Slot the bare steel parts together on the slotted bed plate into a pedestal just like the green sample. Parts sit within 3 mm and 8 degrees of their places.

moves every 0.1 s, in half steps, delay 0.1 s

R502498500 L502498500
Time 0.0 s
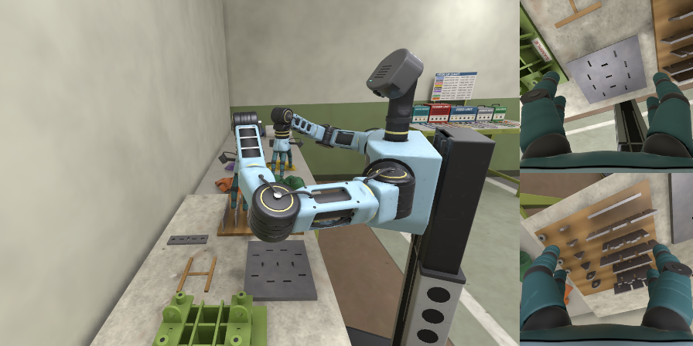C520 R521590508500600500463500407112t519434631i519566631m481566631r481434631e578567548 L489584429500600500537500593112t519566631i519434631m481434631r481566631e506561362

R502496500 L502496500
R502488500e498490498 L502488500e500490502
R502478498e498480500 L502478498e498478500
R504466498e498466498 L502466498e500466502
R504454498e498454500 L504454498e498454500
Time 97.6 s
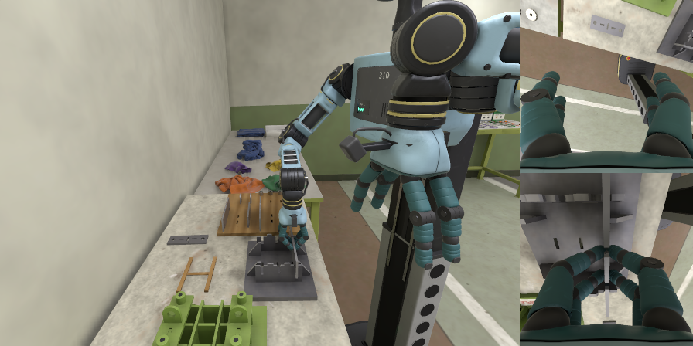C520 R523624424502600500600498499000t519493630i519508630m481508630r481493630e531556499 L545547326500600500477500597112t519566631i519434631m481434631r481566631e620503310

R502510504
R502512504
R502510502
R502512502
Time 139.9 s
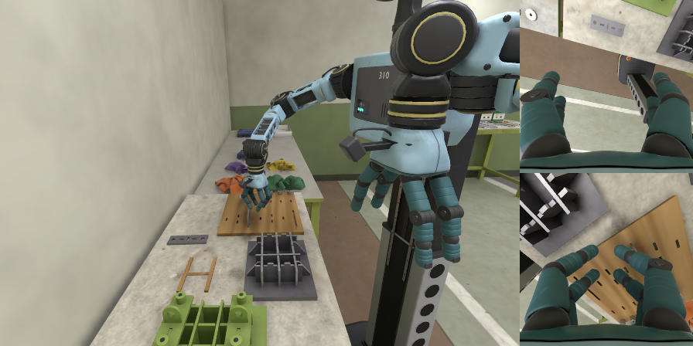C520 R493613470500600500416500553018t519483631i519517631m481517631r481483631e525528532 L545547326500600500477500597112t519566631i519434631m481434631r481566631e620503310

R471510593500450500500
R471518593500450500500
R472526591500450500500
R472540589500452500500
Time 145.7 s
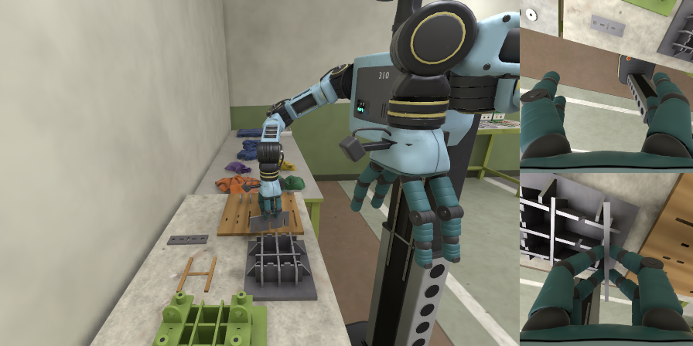C520 R506609442500600501473499596000t518493630i519508631m481508631r481493630e520536516 L545547326500600500477500597112t519566631i519434631m481434631r481566631e620503310

R530514431500546502500
R525520445500536500500
R517524464500524500500
R512518482500514500500
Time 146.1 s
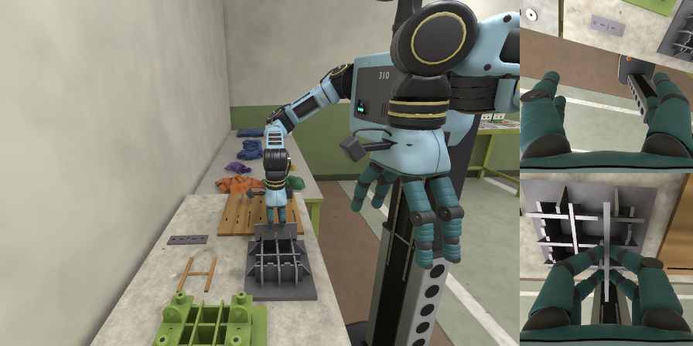C520 R510612431500600502497498600000t518493630i519508631m481508631r481493630e520542506 L545547326500600500477500597112t519566631i519434631m481434631r481566631e620503310

R506510494
R504502500
hold
hold
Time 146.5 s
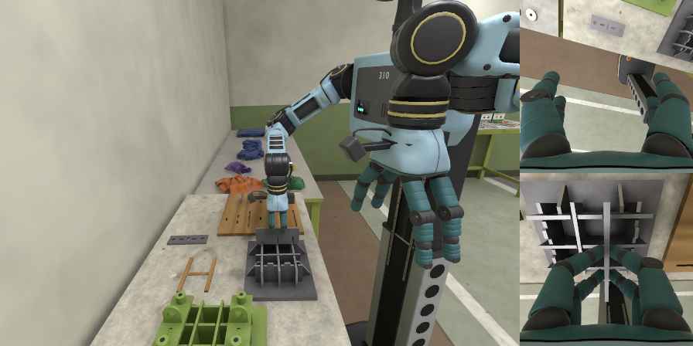C520 R511614429500600502501498600000t518493630i519508631m481508631r481493630e520543503 L545547326500600500477500597112t519566631i519434631m481434631r481566631e620503310

hold
hold
hold
R500496504
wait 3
R502498504
R502500504500498502500
R502502504498498504500
R500506504
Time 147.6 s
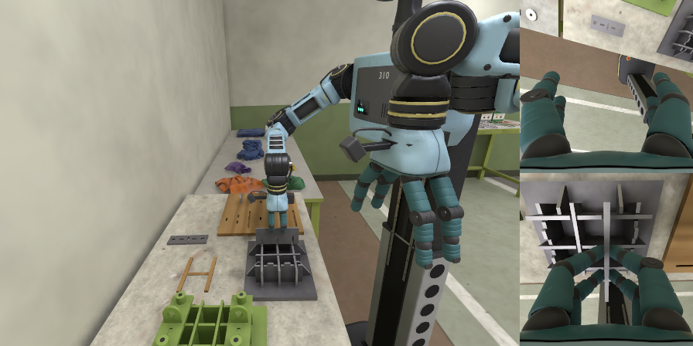C520 R511614430500600502501498600000t518493630i519508631m481508631r481493630e520543503 L545547326500600500477500597112t519566631i519434631m481434631r481566631e620503310

R502508504
R502512502
R502512502
R502512502
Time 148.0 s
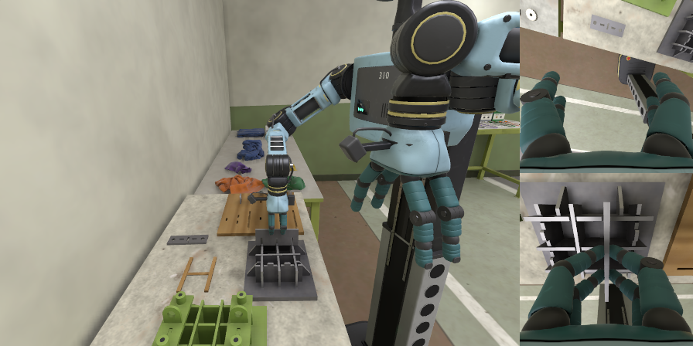C520 R511616430498600501500499600000t518493630i519508631m481508631r481493630e521544504 L545547326500600500477500597112t519566631i519434631m481434631r481566631e620503310

R502512502
R502512502
R502512504
R502512504
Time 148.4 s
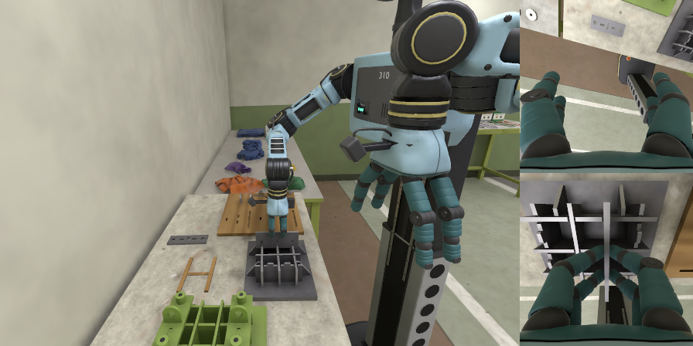C520 R511618430498600501500499600000t518493630i519508631m481508631r481493630e521545503 L545547326500600500477500597112t519566631i519434631m481434631r481566631e620503310

R502512504
R502512502
R502512502i500462470r500535473
R502512502
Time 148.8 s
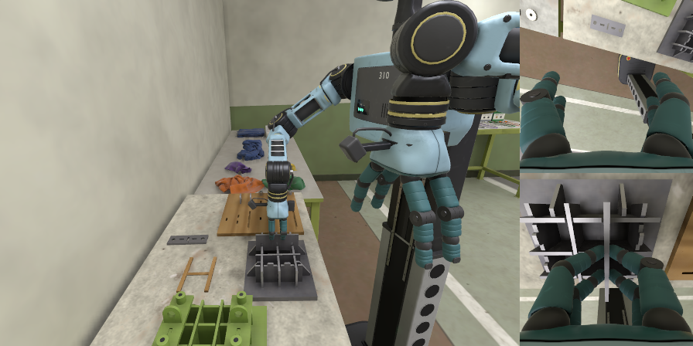C520 R511621430498600501500499600000t518493630i519508631m481508631r481493630e522545503 L545547326500600500477500597112t519566631i519434631m481434631r481566631e620503310

R500512504
R502512504
R502512504
R502512504
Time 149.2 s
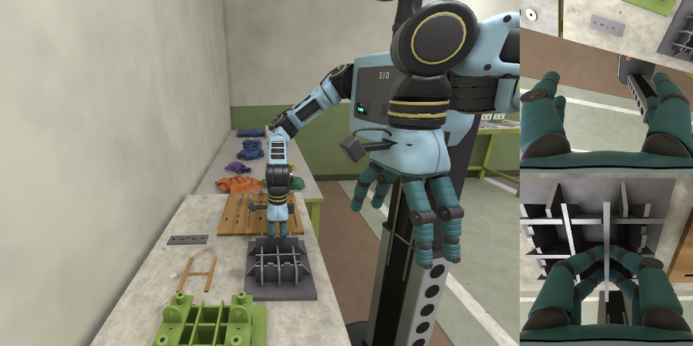C520 R510623430498600501500499600000t518493630i519508631m481508631r481493630e522546502 L545547326500600500477500597112t519566631i519434631m481434631r481566631e620503310

R500512502
R500514502
R500514504
R500512504
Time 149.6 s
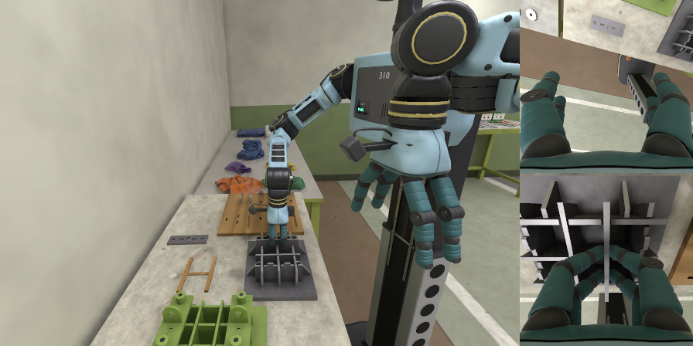C520 R511626430499600501500499600000t518493630i519508631m481508631r481493630e523547501 L545547326500600500477500597112t519566631i519434631m481434631r481566631e620503310

R500512504
R500512504
R502512504
R502512504
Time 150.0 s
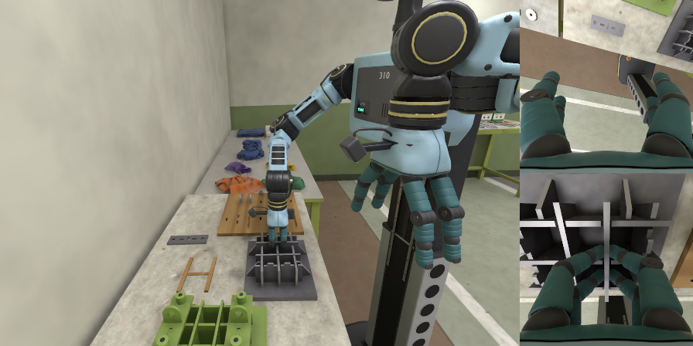C520 R511628430499600501500499600000t518493630i519508631m481508631r481493630e523548501 L546547326500600500477500597112t519566631i519434631m481434631r481566631e620503310

R502512504
hold
hold
hold
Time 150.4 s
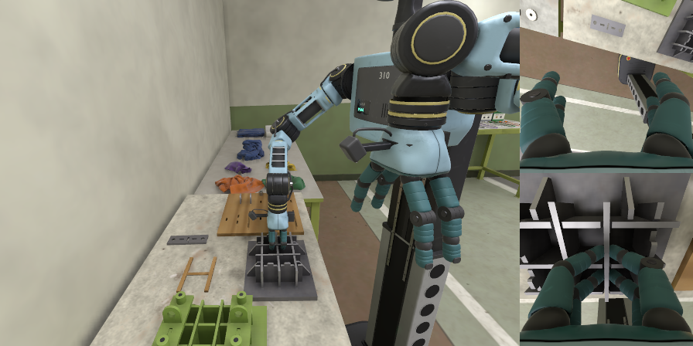C520 R511630430499600501500499600000t518493631i519508631m481508631r481493630e524548500 L545547326500600500477500597112t519566631i519434631m481434631r481566631e620503310

Rt500523486i500464474m500465475r500532477 L498504504500492500500t500498500i500502500m500502500r500497500
Rt500511495i500482491m500483491r500516492 L494512502500484500500t500488500i500512500m500512500r500488500
R500482504t500499500i500501500m500501500r500499500 L488528502500474500500t500488500i500512500m500512500r500488500
R500462506t500497500i500503500m500503500r500497500 L484546502500468500500t500489500i500511500m500511500r500489500
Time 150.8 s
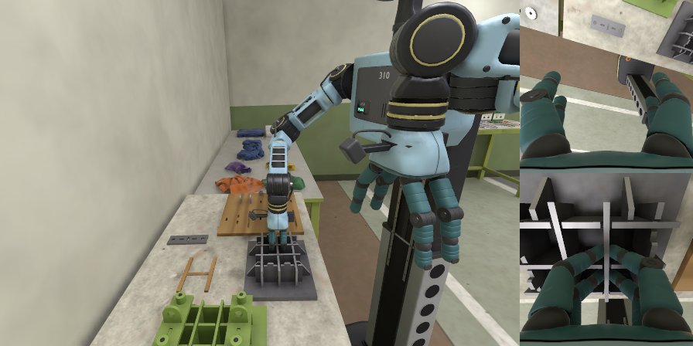C520 R511630430499600501500499600000t518493631i519508631m481508631r481492630e524548500 L545548326500600500474500597110t519563631i519437631m481437631r481563631e619503310

R496432514t500496500i500505500m500505500r500496500 L482562502500464500500t500489500i500511500m500511500r500489500
R493412528t500492500i500508500m500508500r500493500 L482574502498462502500t500489500i500511500m500511500r500489500
R483400552t500493500i500507500m500507500 L482584502498462502500t500489500i500511500m500511500r500489500
R476396575 L482590500498462502500t500501500i500500499m500500499r500500499
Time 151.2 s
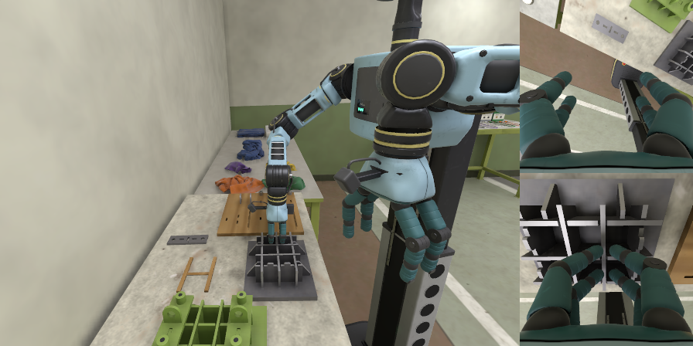C520 R510622431498600501500499600009t518488631i519513631m481513631r481488631e522545504 L542557326501600500457500590080t519547631i519451631m481451631r481549631e617504310

R469398595i500502500 L482594500500462502500t500492500i500512500m500512500r500488500
R465406607 L482596500500460502500t500496500i500504500m500504500r500496500
R463416617 L480596501500460502500t500496500i500505500m500505500r500495500
R461422621 L480598501498460502500t500494499i500510499m500510499r500490499
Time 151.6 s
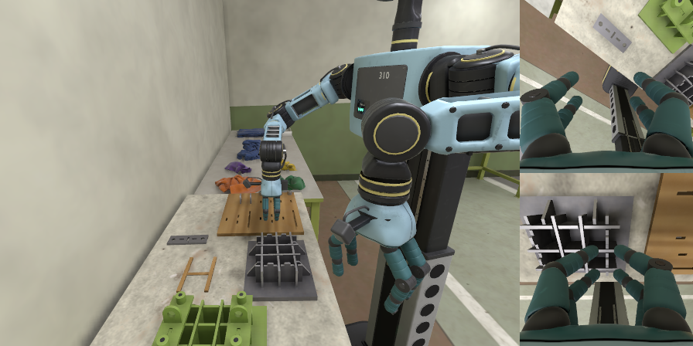C520 R506606444498600500501500600018t518483631i519517631m481517631r481483631e521537518 L539572325500600501439500579064t519540632i519460631m481460631r481540631e613506309

R459428625 L480598501498460502500t500500499i500500499m500500499r500500499
R459430625 L482598500498460502500t500501500i500499500m500499500r500501500
R457432627 L482598500500460502500
R457432627 L482598500500460502500
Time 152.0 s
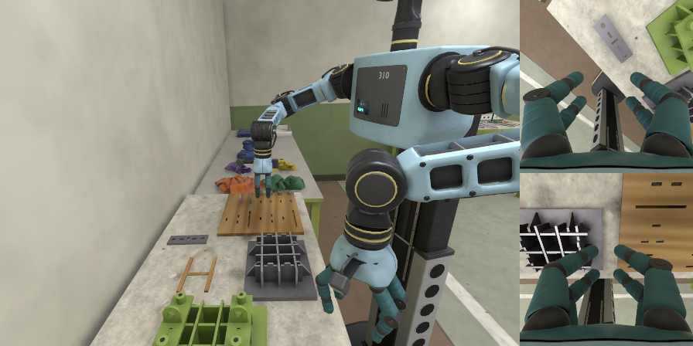C520 R499594463498600500500500600018t518483631i519517631m481517631r481483631e527527534 L535587325500600500423500563059t519538631i519463631m481463631r481537631e607510309

R457432627502500498500 L480598501498460502500
R459430627 L480598501498460502500e448534507
R459430625500500498500 L480598501498462502500
R459432625500500498500 L480598501500462502500
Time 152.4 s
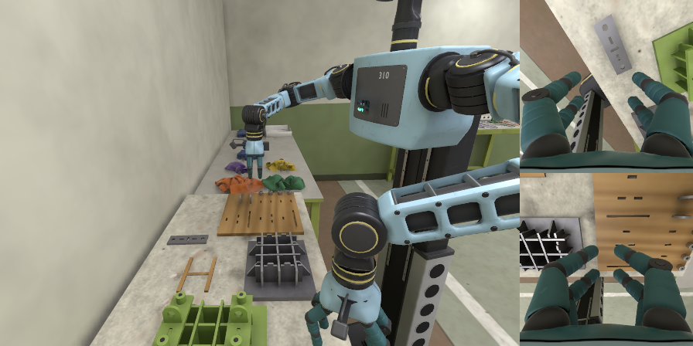C520 R492583483498600501500499600018t518483631i519517631m481517631r481483631e536518546 L532603325500600500411500545063t519540631i519461631m481461631r481539631e599515309

R457432625 L480596499498462502500
R457434625 L482594498498462502500
R459440623 L484588498498464502500
R461446617 L484582498500466502500
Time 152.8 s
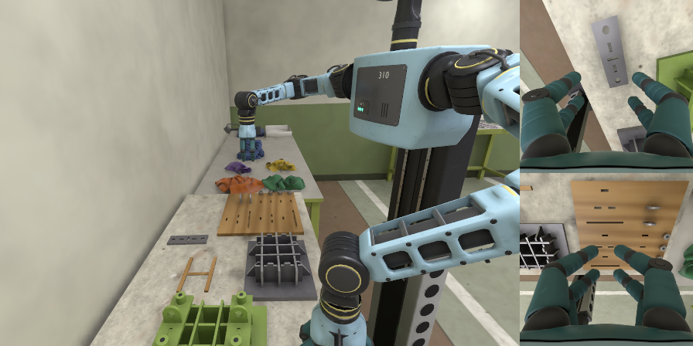C520 R485573503499600500500500600018t518483631i519517631m481517631r481483631e544511552 L528619325500600500403500525063t519540631i519461631m481461631r481539631e591522312

R467460605 L486572498500470502500
R472474589 L488562498500474502500
R482494565 L490550500498480502500
R489508542 L494538500498484502500
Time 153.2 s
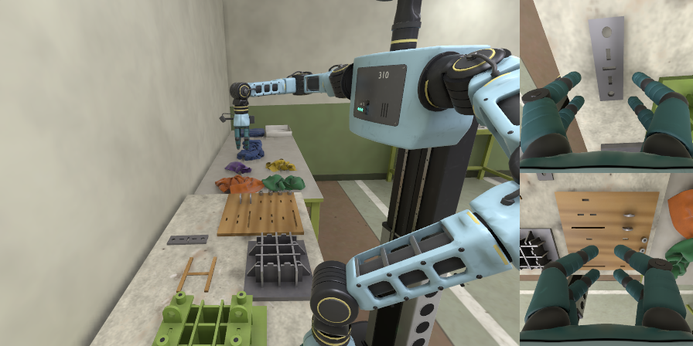C520 R479566520499600500500500600018t518483631i519517631m481517631r481483631e548508555 L526631325500600500400500508063t519540631i519461631m481461631r481539631e585529315

R495510522 L496524500
L500512500500494500500
R502502504500500500500
hold
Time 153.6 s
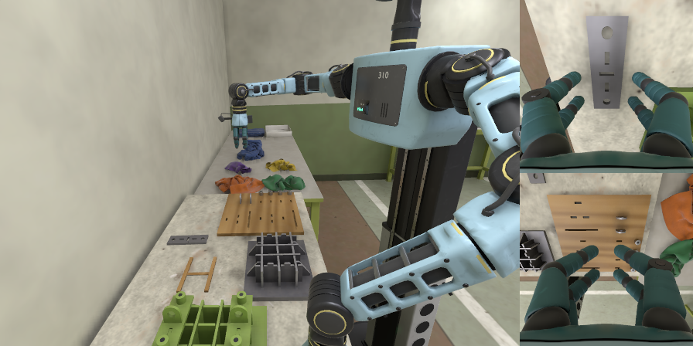C520 R478567525499600500500500600018t518483631i519517631m481517631r481483631e549508555 L525636325500600500400500501063t519540631i519461631m481461631r481539631e583532317

hold
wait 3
R502498498
R502498496
hold
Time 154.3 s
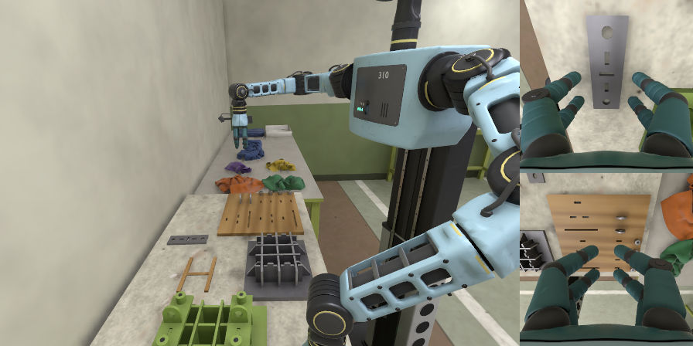C520 R478567526500600500500500600018t518483631i519517631m481517631r481483631e549508555 L524636325500600500400500501063t519540631i519461631m481461631r481539631e583532317

hold
hold
hold
L502502490
L502506484
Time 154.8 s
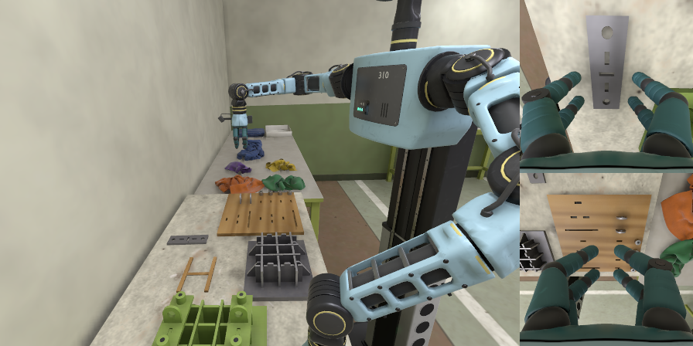C520 R478567525500600500500500600018t518483631i519517631m481517631r481483631e549508555 L524636325500600500400500501063t519540631i519461631m481461631r481539631e583532317

L502514484
L502520490
L502526496
L502526500
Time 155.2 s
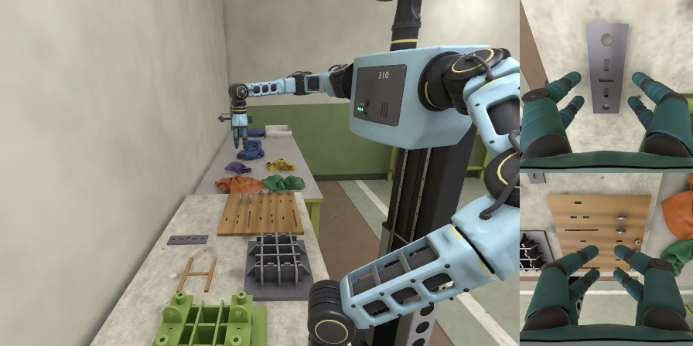C520 R478567525500600500500500600018t518483631i519517631m481517631r481483631e549508555 L524638322500600500400500501063t519540631i519461631m481461631r481539631e582533318

L502526500
L502524500
L502518500
hold
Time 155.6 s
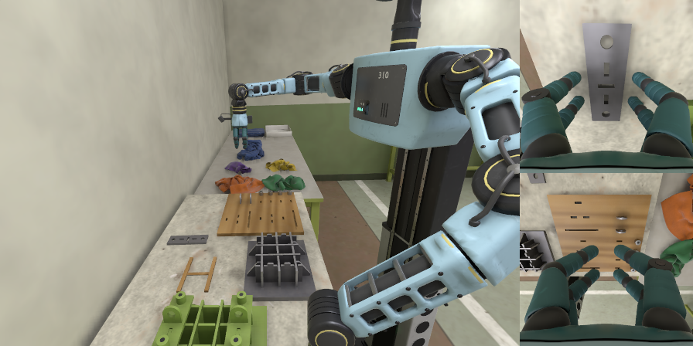C520 R478567525500600500500500600018t518483631i519517631m481517631r481483631e549508555 L524642322500600500400500501063t519540631i519461631m481461631r481539631e581535320

hold
hold
hold
Lt500495500i500505500m500505500r500495500
hold
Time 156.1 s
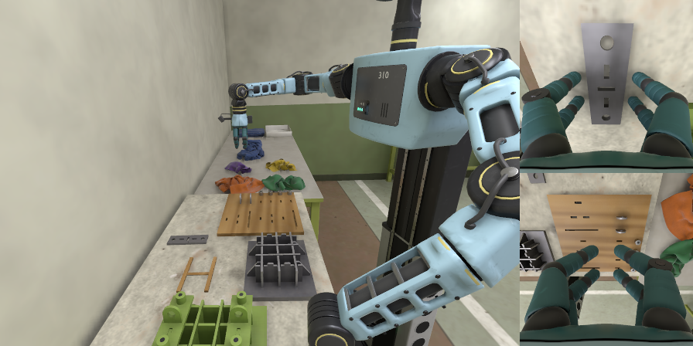C520 R478567525500600500500500600018t518483631i519517631m481517631r481483631e549508555 L524644322500600500400500501063t519540631i519461631m481461631r481539631e581536320

hold
Lt500495500i500505500m500505500r500495500
Lt500495500i500505500m500505500r500495500
Lt500495500i500505500m500505500r500495500
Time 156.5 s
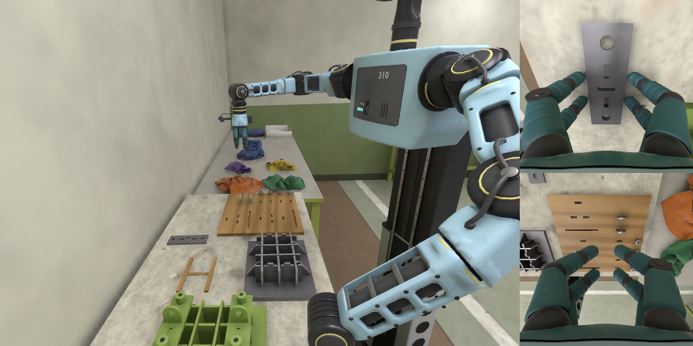C520 R478567525500600500500500600018t518483631i519517631m481517631r481483631e549508555 L524644322500600500400500501051t519533631i519466631m481466631r481533631e580536320

Lt500495500i500505500m500505500r500495500
Lt500498500i500505500m500505500r500495500
Lt500496499i500507499m500507499r500493499
Lt500494498i500509498m500509498r500492498
Lt500493499i500510498m500510498r500490498
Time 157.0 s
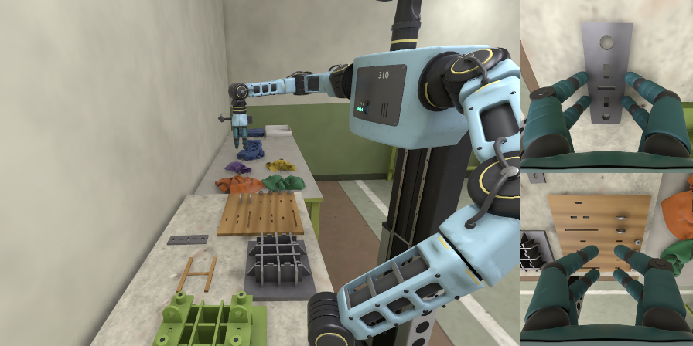C520 R478567525500600500500500600018t518483631i519517631m481517631r481483631e549508555 L524643322500600500400500501042t519529631i519471631m481471631r481528631e581536320

Lt500493499i500510498m500510498r500490498
Lt500494499i500509498m500509498r500490498
Lt500493498i500511497m500511497r500489497
Lt500492498i500512497m500512497r500487497
Lt500491498i500514496m500514496r500486496
Li500515496m500515496r500485496
L502498500t500490497i500516495m500516495r500483495
L502486500t500489497i500518495m500518495r500482495
L502468500t500488497i500519494m500519494r500481494
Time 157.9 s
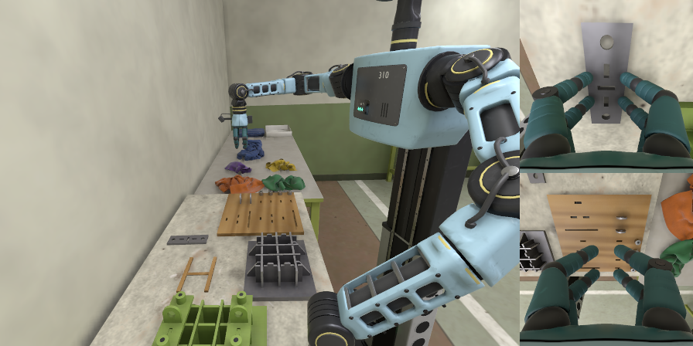C520 R478567525500600500500500600018t518483631i519517631m481517631r481483631e549508555 L524643322500600500400500501033t519524630i519476630m481476630r481524630e581536320

R504498500 L502440500t500487496i500520493m500520493r500480493
L502414504500502500500i500522492m500522492r500478492
L499394520500510500500t500485495i500523491m500523491r500477491
L495386544500524500500
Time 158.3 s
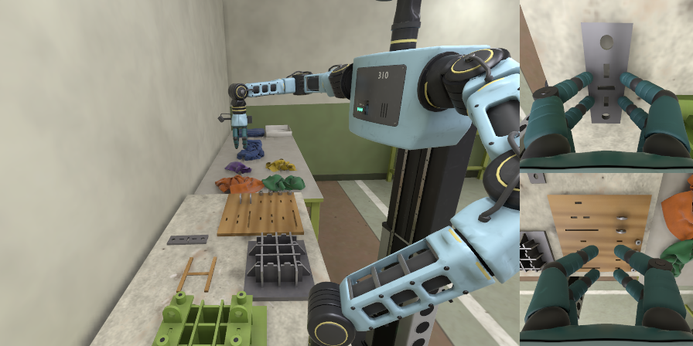C520 R478567525500600500500500600018t518483631i519517631m481517631r481483631e549508555 L524637322500600500400500501033t519524630i519476631m481476631r481524631e583532317

L490394566500536500500t500484494i500525490m500525490r500475490e508456482
L486412580500544500500t500483494i500527489m500527489r500473489e494468490
L486432588500548500500
L485448594500552500500t500481494i500529488m500529488r500471488
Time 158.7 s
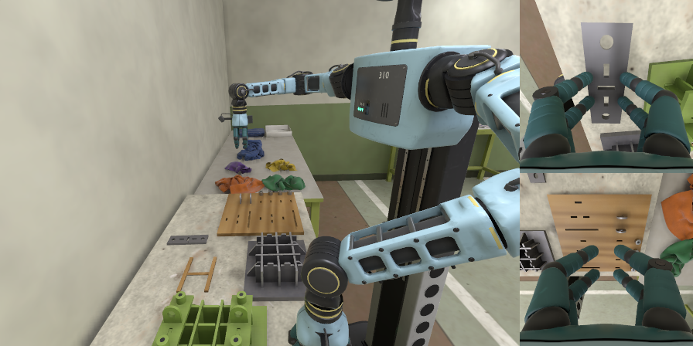C520 R478567525500600500500500600018t518483631i519517631m481517631r481483631e549508555 L523620331500600499401500517032t519524630i519476631m481476631r481524631e586525314

L485458596500552500500t500480493i500530487m500530487r500470487
L485464596500552500500t500480492i500531486m500531486r500469486
L487470594500552498500t500479492i500532485m500532485r500468485
L487472594502552498500t500478491i500533484m500533484r500467484
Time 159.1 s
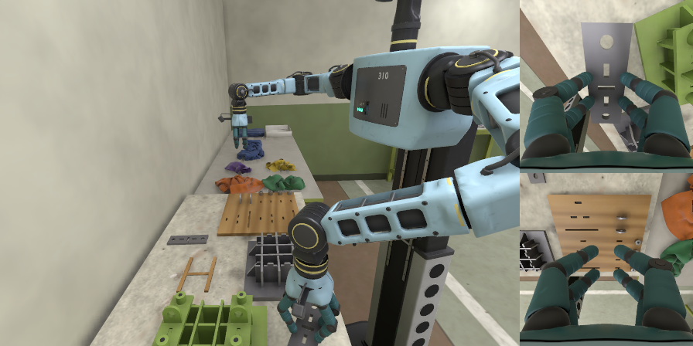C520 R478567525500600500500500600018t518483631i519517631m481517631r481483631e549508555 L520613345499600499410500543032t519524630i519476631m481476631r481524631e582524315

L487476594502552500500t500477491i500534483m500535483r500466483
L485476594502550500500i500536482r500465482
L485476594500550500500t500476490m500536482r500464482
L487474594500550500500
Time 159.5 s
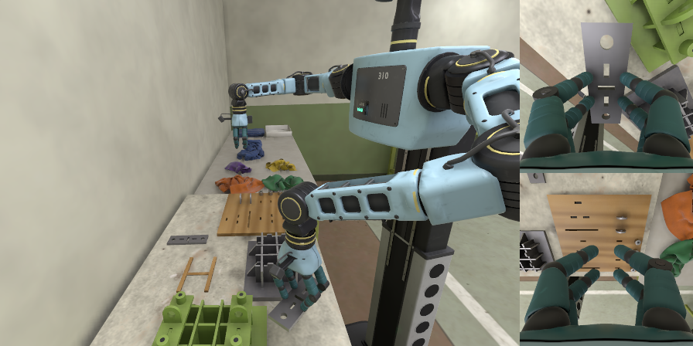C520 R478567525500600500500500600018t518483631i519517631m481517631r481483631e549508555 L518610360500600500426500567032t519524630i519476631m481476631r481524631e575526318

L487476594500552500500e441502538
L486476592500552500500e441500540
L486478592502550500500e441500544
L486482592502550500500
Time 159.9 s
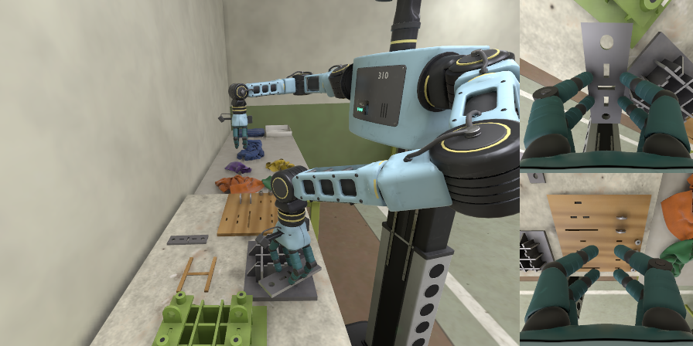C520 R478567525500600500500500600018t518483631i519517631m481517631r481483631e549508555 L515606375500600499448501585032t519524630i519476631m481476631r481524631e566526324

L486486592502550502500
L486492592500552502500
L486506590500550502500
L488524590500550500500
